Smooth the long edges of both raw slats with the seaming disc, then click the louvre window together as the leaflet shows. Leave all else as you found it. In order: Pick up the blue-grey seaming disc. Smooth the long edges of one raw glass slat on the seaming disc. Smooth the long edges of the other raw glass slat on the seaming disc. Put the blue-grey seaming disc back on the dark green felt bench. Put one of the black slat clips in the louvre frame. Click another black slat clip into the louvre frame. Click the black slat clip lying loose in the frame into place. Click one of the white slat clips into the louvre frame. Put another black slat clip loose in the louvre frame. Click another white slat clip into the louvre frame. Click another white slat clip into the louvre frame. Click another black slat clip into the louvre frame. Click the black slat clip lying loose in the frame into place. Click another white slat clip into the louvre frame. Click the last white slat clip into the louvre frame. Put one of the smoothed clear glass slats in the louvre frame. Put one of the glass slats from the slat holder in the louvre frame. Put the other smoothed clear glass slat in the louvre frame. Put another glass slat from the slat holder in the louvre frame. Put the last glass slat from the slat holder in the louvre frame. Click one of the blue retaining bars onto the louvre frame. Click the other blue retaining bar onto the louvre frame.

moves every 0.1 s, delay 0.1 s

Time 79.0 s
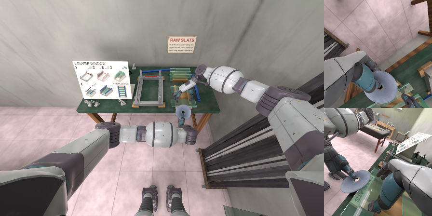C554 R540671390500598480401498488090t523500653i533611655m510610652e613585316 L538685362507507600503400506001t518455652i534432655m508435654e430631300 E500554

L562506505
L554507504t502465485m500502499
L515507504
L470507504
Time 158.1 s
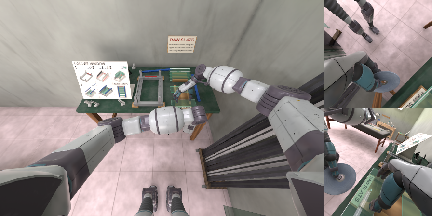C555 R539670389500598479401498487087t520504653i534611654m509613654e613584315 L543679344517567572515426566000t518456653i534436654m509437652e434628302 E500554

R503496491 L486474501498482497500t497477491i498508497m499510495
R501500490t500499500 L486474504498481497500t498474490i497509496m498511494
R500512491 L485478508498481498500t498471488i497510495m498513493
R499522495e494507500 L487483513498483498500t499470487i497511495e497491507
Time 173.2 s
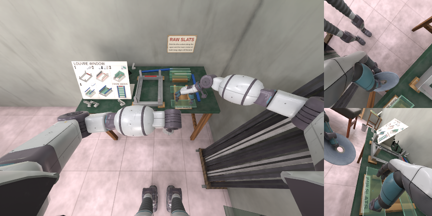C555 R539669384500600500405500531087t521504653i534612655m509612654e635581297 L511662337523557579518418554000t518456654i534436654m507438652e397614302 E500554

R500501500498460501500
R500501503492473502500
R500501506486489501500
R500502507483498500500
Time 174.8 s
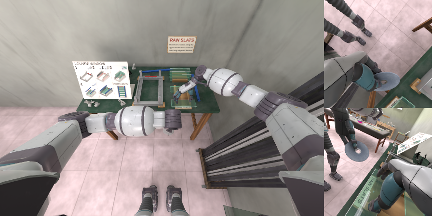C554 R539671388500598479401498488090t523501653i534612655m510610653e614591313 L513663339521557579516418555000t518456654i534437655m508437652e400616305 E500554

Rt494508501m497504504 L535499523496482496500t503478493i497510496
Rt493509501m497505504 L536499523496481497500t503479493m503510494
L535499522496481497500
Rt493508500 L533499523496482496500t503475491i497511495m503511493
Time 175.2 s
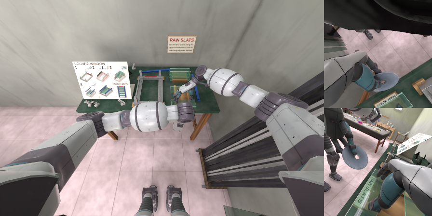C554 R539671388500598479401497488088t523503654i534612655m509611654e613591313 L525663346503561579496421561000t518456654i534437655m507438651e418621308 E500554

Rt495504500m498502502 L526501525497486497500t502477492i497510496
Rt498505500i500498500m499499501 L518504527498491498500i497509496
Rt498508500i500496500m500497500 L509507529499495499500t502474491i497509496m496514492
Rt498508500 L503509529501499500500t503471489i497511495m496516491
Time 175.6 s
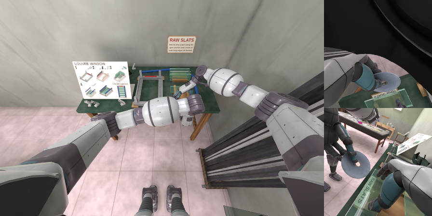C554 R539671388500598479401497488088t524502653i534610655m510611653e613591313 L532665355493564576484424563000t518456654i534438654m510437652e430622309 E500554

Rt498507500i500499500m499498501 L501506521507502502500t504470488m497516490
Ri500501500m498499502 L501503511513503505500t504473490i497510495m499515491
Rt497506501i500502500m498500502 L501502505516504507500t503476492i497508497m500514492
L501502505517504508500t502477492i497507497m499513492
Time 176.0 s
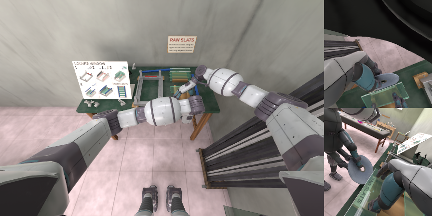C554 R539671388500598479401498487088t525502653i534609655m511611653e613590313 L533666359492553585491415552000t518457654i534438654m508437652e431620311 E500554

Rt497505501 L501502506517503508500t502475491i497509497m499514492
Rt497504501i500501500 L501503506517503507500t504470489i497510495m500515491
Rm499501502 L501502507518504507500t504468487i496513494m500517490
L498501508518503507500t502468488
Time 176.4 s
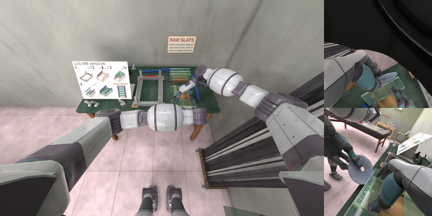C554 R539671388500598479401498488089t525502653i534611655m510611652e613590313 L533667359492533594503406533002t520457654i534435655m509434653e432619312 E500554

L483500508513502505500t501469488m497518490
L468498508i496518493
L456498508t505466486m499515494
Rt495501500 L462499505
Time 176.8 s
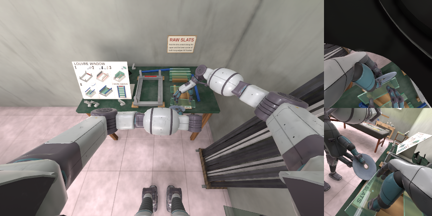C555 R539671388500598480401498488087t526504653i534611655m509611653e613590312 L522666360494525597507403525003t520456654i534433656m511432654e422618311 E500554

L495500505
L534500505m496517492
L559501506
Ri501503500 L564503505t506475490i496514493
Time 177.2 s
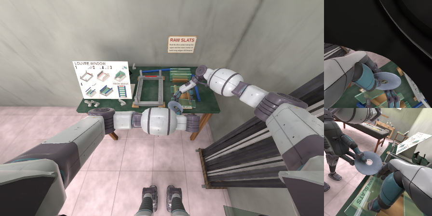C554 R539671388500598479401498489087t526502653i533609655m509610653e613590313 L530666361493522597507403523000t518452652i534436655m509433655e431618312 E500554

L562503504t508472489i496516493m498517491
L552502502m499517490
L513501501
L470502502
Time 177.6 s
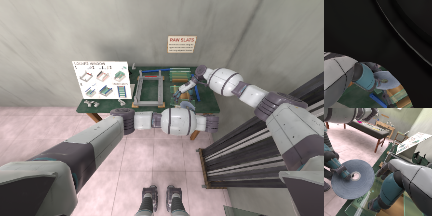C554 R539671388500598480401498488088t525503653i533611655m509611653e613590313 L548665361492521597507403522000t520452653i536436655m512434654e449619312 E500554

L442503503
L438502503
L440501503
L450502503
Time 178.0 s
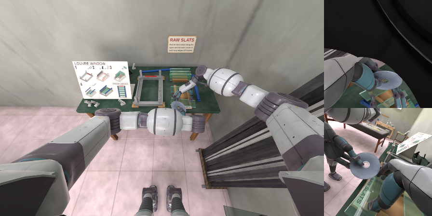C554 R539671388500598480401498489089t525502653i533612655m509610652e614590312 L525666360493522597507403522000t520452653i536436655m512434654e426618311 E500554

L489502504t507472488m495518490
L532502503
L559501503
L564502503500499501500t509471488
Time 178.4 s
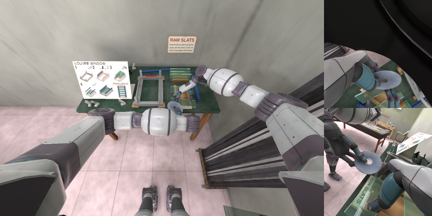C554 R539671388500598480401498489087t525502653i533610655m509610652e614590313 L530666361493521597507403522000t519453653i536436655m506434654e431619312 E500554

L562502504
L552502503
L513502502
L470502502
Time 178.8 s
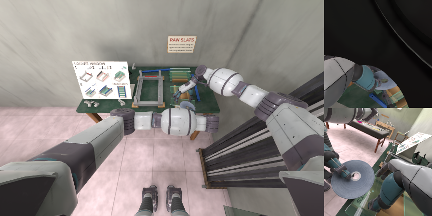C554 R539671388500598480401498488087t525503653i533611655m509611653e613590313 L548665361492521597508403521000t519453653i536436655m506435654e449620312 E500554

L442503503t509471488i493517492
L438502503
L440502503
L450502503
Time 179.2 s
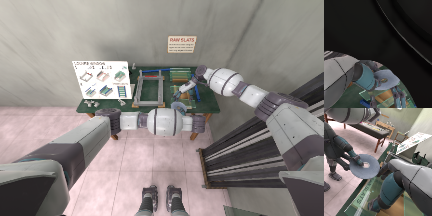C554 R539671388500598480401498489088t525502653i533612655m509610652e614590312 L525665360493521597507403522000t519453653i533434655m505436654e426619311 E500554

L489502504
L532502503
L560502503
L564502503
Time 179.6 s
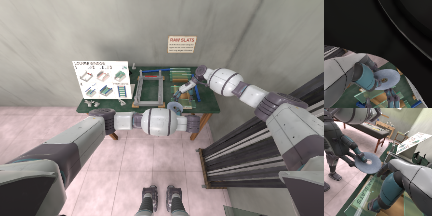C554 R539671388500598480401498488087t525502653i533610655m509610652e614590313 L530665361492521597507403522000t520453653i533434655m505436654e431619311 E500554

L562502503
L552502502
L513502502
R504527495 L470503502
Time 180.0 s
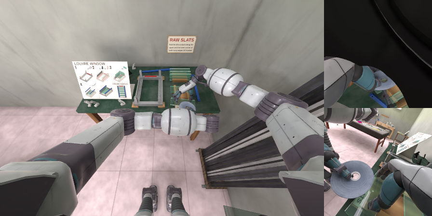C554 R539671388500598480401498488087t525503653i533611655m509611653e613590313 L548665361492521597508403521000t520453653i533434655m506436654e449620312 E500554

L442504503t507471488m501515490
L438502503
L440502503
L446502503t504471488m495513492
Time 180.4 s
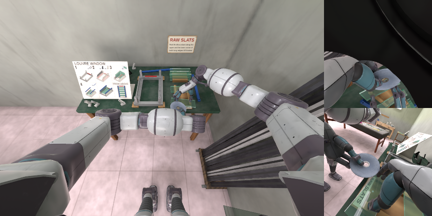C554 R539671388500598480401498488088t525502653i533612655m509610652e614590312 L525665361493521597507403522000t522453653i533434655m512436653e426619311 E500554

L465502503
L486502503m497514491
Lm502516490
hold
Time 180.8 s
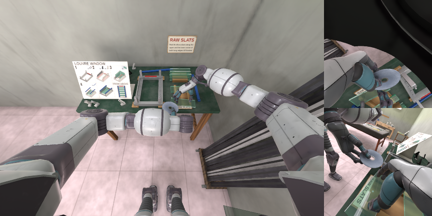C554 R539671388500598480401498488088t525503653i533612655m509610652e614590313 L515665361493521597507403522000t521453653i533434655m506436653e416617309 E500554

hold
hold
L501503504
L502504505t504471488
